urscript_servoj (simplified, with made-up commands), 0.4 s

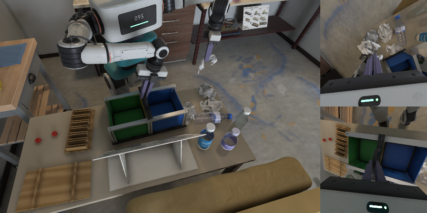R joints 104 24 -103 106 -77 97 99, 381 -138 975, -10 -29 -95, 32 90 -30, 11. L joints 103 58 -89 115 -78 98 -72, 398 251 1038, 0 -1 -100, 76 -65 0, 2. Torso joints 383. Base. Camera 892 -409 1616, -50 36 -79, 58 82 1
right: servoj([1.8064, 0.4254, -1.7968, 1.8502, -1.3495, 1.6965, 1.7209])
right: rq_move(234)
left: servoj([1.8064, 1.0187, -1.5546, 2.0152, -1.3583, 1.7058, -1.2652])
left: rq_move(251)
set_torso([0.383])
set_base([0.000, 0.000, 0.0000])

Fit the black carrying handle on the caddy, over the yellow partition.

right: servoj([1.7946, 0.4290, -1.8063, 1.8618, -1.3638, 1.6843, 1.7286])
right: rq_move(255)
left: rq_move(255)
set_base([0.000, 0.000, 0.0003])
